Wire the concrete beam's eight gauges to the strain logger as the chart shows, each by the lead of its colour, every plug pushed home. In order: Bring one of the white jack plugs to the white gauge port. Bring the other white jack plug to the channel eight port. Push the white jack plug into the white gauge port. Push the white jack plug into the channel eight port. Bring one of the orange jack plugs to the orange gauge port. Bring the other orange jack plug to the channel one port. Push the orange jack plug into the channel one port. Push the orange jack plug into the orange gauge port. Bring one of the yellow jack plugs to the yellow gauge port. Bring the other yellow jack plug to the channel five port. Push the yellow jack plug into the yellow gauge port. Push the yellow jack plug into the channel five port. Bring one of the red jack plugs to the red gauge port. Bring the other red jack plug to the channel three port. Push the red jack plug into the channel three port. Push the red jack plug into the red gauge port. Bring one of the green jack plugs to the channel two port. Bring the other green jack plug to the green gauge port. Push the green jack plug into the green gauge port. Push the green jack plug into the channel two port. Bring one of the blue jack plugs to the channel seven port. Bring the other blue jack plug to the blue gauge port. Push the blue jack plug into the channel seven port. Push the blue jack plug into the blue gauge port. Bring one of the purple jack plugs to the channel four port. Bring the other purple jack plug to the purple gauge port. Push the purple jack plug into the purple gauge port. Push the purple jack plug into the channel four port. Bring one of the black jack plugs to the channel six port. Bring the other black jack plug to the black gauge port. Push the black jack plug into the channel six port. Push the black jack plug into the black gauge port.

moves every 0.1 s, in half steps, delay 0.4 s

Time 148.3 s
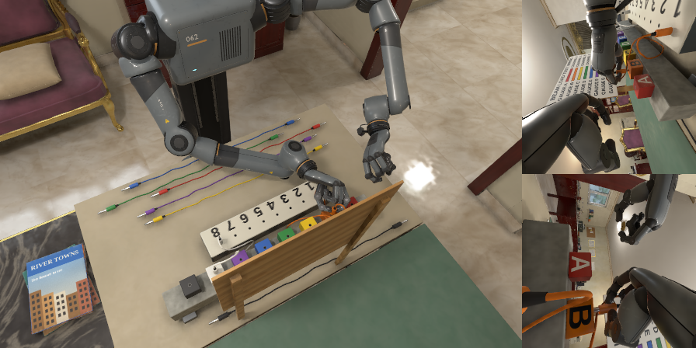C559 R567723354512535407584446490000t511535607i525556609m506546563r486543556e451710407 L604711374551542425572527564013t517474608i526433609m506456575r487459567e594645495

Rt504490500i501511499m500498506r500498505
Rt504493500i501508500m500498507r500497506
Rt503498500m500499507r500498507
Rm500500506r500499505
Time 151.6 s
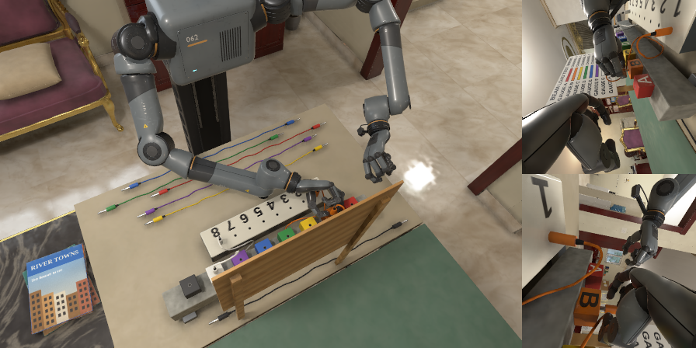C559 R567724355553538424585470544012t517526607i526566609m506543575r487540567e434705393 L604711373551542425572527564013t517474608i526433609m506456575r487459567e594645495

hold
hold
hold
Rt500501500
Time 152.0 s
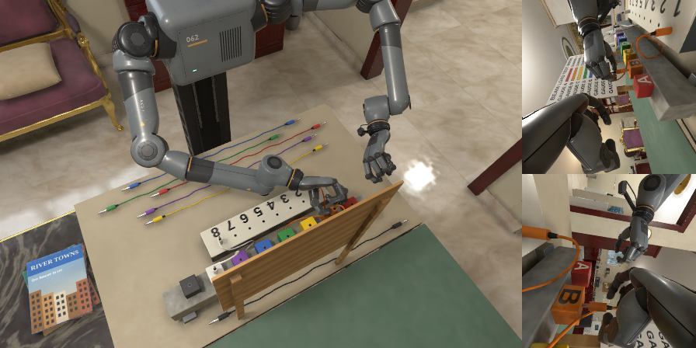C559 R568718354553542426585470544012t517526607i526566609m506543575r487540567e434696385 L605711373551542425572527564013t517474608i526433609m506456575r487459567e594645495

Rt500503499i500497499m500500499r500500499
Rt500502500i500498500m500501500r500500501
Rt500501500i500499500r500500501
Rt500502499i500498499m500500499r500500499
Rt500499500i500500501m500499500r500500499
Rt500501500i500498500m500500499
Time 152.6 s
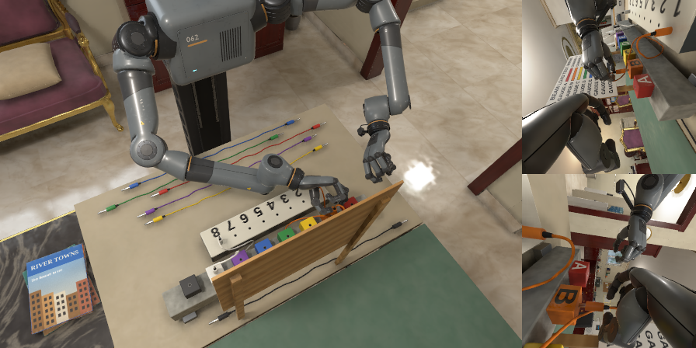C559 R568718354553542426585470543009t517528607i526564609m506544575r487540567e434696385 L605711373551542425572527564013t517474608i526433609m506456575r487459567e594645495

Rt500500501i500500501m500500501r500500501
Rt500501500i500498499m500501500
Rt500500501i500501500m500500501
Ri500501500
R500498500i500501500
R500496497500498500500
R501496496
R501496496t500505499i500496500
R501498499500498500500
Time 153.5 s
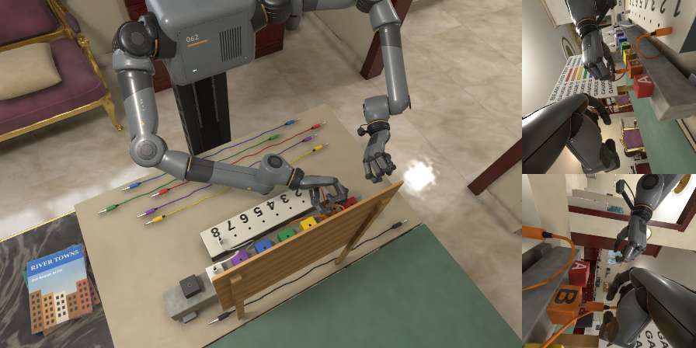C559 R568718354553542426585470543008t517529608i525563609m506544575r487540567e434696385 L605711373551542425572527564013t517474608i526433609m506456575r487459567e594645495

Rt500504500i500496501
Rt500502500i500495500
Rt500502500i500495500
Rt500502500i500495500
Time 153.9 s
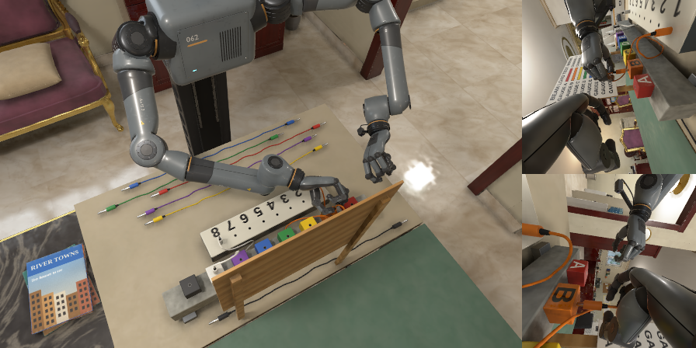C559 R568717353553542427584470544005t517531608i525562609m506544575r487540567e434695385 L604711373551542425572527564013t517474608i526433609m506456575r487459567e594645495

R499502501t500503500i500495500
R499506501t500504500i500495500
R500512500t500501500i500499500
R499518499t501502499i500497498m500500499r500500499
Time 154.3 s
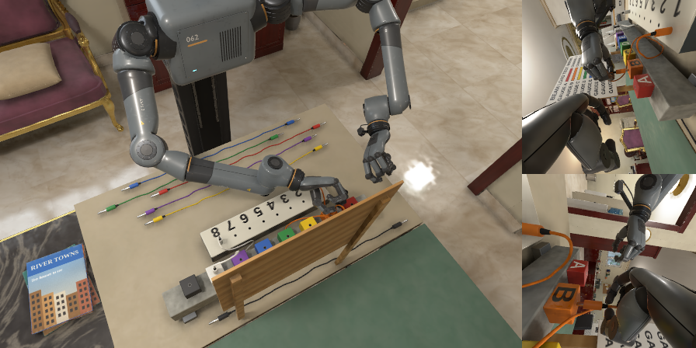C559 R568717353554542427584470545000t517535608i525555609m506544575r487540567e434695385 L604711373551542425572527564013t517474608i526433609m506456575r487459567e594645495

R499524499t502505498i500494497m500500497r500500497
R500526500t502507497i499492496
R499528499m500500497r500500497e504514511
R497532497m500500497r500500497e502512510
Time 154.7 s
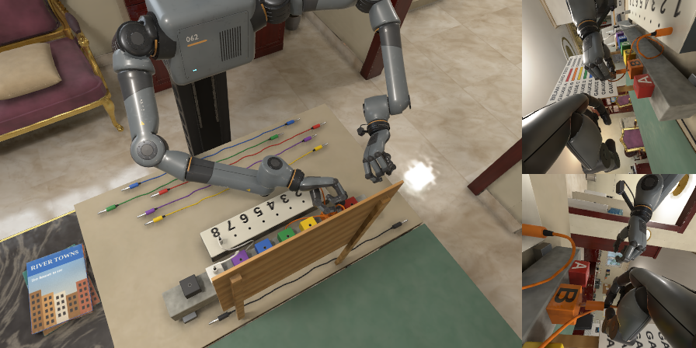C559 R568719353554542427584470545000t516536608i524553610m506544575r487540567e434697387 L604711374551542425572527564013t517474608i526433609m506456575r487459567e594645495

R497532497m500500497r500500497e499516513
R500526497500500503500m500500497r500500497e501516511
Re500510506
Rm500500497r500500497
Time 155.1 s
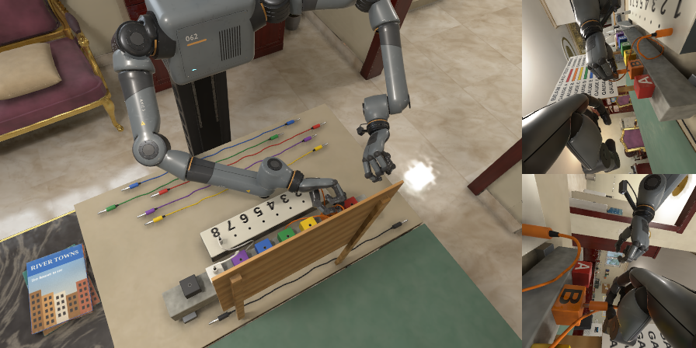C559 R568721354554541427584469545000t515537607i524553609m506544571r487540563e435699388 L604711374551542425572527564013t517474608i526433609m506456575r487459567e594645495

hold
Rm500500497r500501498
hold
Rm500501498r500501499
